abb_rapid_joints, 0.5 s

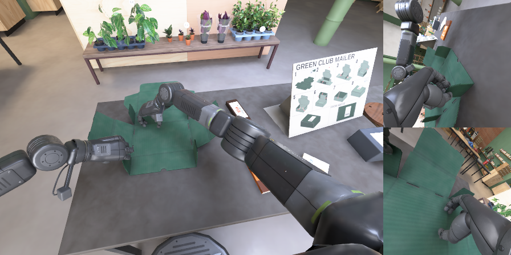R joints 64 -2 -59 39 70 -53 -42, 605 71 17, 6 0 -100, 38 93 2, 47, tips 15 16 124, 24 77 125, 7 78 126, -10 40 66, -22 39 60. L joints 52 62 -69 115 83 -36 -58, 428 160 70, 45 -9 -89, 4 100 -9, 0, tips 14 -39 124, 22 -52 124, 3 -51 125, -10 -40 63, -21 -39 57. Torso joints 290. Base. Head -10 48. Camera 86 -12 596, 63 -12 -77, -17 -98 1
T_ROB_R: MoveAbsJ [64.4,-2.4,-59.2,39.1,70.4,-53.4,-41.7], vmax, fine, tool0;
T_ROB_R: g_MoveTo 46.6;
T_ROB_R: Set_thumb [15.0,16.0,123.6];
T_ROB_R: Set_index [23.5,77.5,125.0];
T_ROB_R: Set_middle [6.6,77.6,125.5];
T_ROB_R: Set_ring [-9.9,40.2,66.0];
T_ROB_R: Set_little [-21.7,39.0,59.5];
T_ROB_L: MoveAbsJ [51.9,61.7,-69.4,115.0,82.5,-36.5,-57.7], vmax, fine, tool0;
T_ROB_L: g_MoveTo 0.0;
T_ROB_L: Set_thumb [14.2,-39.4,123.6];
T_ROB_L: Set_index [22.1,-51.7,124.3];
T_ROB_L: Set_middle [3.5,-51.5,125.0];
T_ROB_L: Set_ring [-9.6,-40.1,63.0];
T_ROB_L: Set_little [-20.6,-39.1,56.9];
Set_torso [289.9];
Set_base [0.0,0.0,0.0];
Set_head [-10.0,48.0];

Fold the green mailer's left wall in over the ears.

T_ROB_R: MoveAbsJ [63.0,-2.3,-58.6,38.1,71.3,-51.8,-44.0], vmax, fine, tool0;
T_ROB_R: g_MoveTo 31.5;
T_ROB_R: Set_thumb [15.9,22.0,124.5];
T_ROB_R: Set_index [24.3,77.2,125.5];
T_ROB_R: Set_middle [6.5,77.1,125.8];
T_ROB_R: Set_ring [-9.9,40.2,66.1];
T_ROB_R: Set_little [-21.5,39.0,59.6];
T_ROB_L: MoveAbsJ [62.5,48.8,-69.8,91.5,104.5,-60.0,-63.9], vmax, fine, tool0;
T_ROB_L: g_MoveTo 0.1;
T_ROB_L: Set_thumb [18.5,-65.4,111.6];
T_ROB_L: Set_index [20.4,-41.3,119.6];
T_ROB_L: Set_middle [4.9,-36.5,117.0];
T_ROB_L: Set_ring [-9.5,-40.6,57.7];
T_ROB_L: Set_little [-20.7,-39.9,53.2];
Set_torso [289.0];
Set_base [-0.1,0.0,0.0];
